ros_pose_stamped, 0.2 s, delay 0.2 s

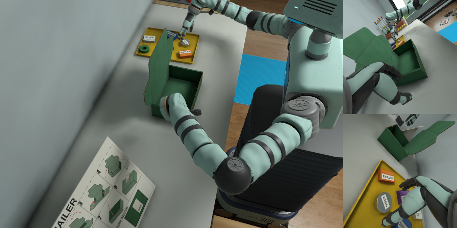R 575 -381 869, 14 -5 -99, 34 94 0, 79, tips 13 -6 104, 18 85 105, 3 85 105. L 477 186 943, -8 -3 -100, -41 91 0, 40, tips 13 -13 104, 17 -66 105, 3 -66 105. Base. Camera 326 817 1812, 16 -58 -80, -96 -27 1
right_pose: {position: {x: 0.5754, y: -0.3813, z: 0.8686}, orientation: {x: 0.175, y: 0.982, z: -0.012, w: 0.075}}
right_gripper: {position: 0.0789}
right_thumb: {thumb_x: 0.0129, thumb_y: -0.0064, thumb_z: 0.1041}
right_index: {index_x: 0.0180, index_y: 0.0852, index_z: 0.1050}
right_middle: {middle_x: 0.0031, middle_y: 0.0851, middle_z: 0.1049}
left_pose: {position: {x: 0.4773, y: 0.1864, z: 0.9427}, orientation: {x: 0.212, y: -0.976, z: 0.009, w: 0.042}}
left_gripper: {position: 0.0403}
left_thumb: {thumb_x: 0.0126, thumb_y: -0.0127, thumb_z: 0.1043}
left_index: {index_x: 0.0174, index_y: -0.0657, index_z: 0.1050}
left_middle: {middle_x: 0.0034, middle_y: -0.0656, middle_z: 0.1051}
base: {forward: 0.0000, left: 0.0000, turn_left: 0.000}

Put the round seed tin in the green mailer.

right_pose: {position: {x: 0.5734, y: -0.3803, z: 0.8544}, orientation: {x: 0.175, y: 0.982, z: -0.013, w: 0.075}}
right_gripper: {position: 0.0672}
right_thumb: {thumb_x: 0.0129, thumb_y: -0.0004, thumb_z: 0.1041}
right_index: {index_x: 0.0180, index_y: 0.0792, index_z: 0.1050}
right_middle: {middle_x: 0.0031, middle_y: 0.0791, middle_z: 0.1050}
left_pose: {position: {x: 0.4774, y: 0.1864, z: 0.9426}, orientation: {x: 0.212, y: -0.976, z: 0.009, w: 0.043}}
left_gripper: {position: 0.0400}
left_thumb: {thumb_x: 0.0122, thumb_y: -0.0129, thumb_z: 0.1042}
left_index: {index_x: 0.0175, index_y: -0.0658, index_z: 0.1050}
left_middle: {middle_x: 0.0033, middle_y: -0.0653, middle_z: 0.1052}
base: {forward: 0.0002, left: 0.0000, turn_left: 0.000}
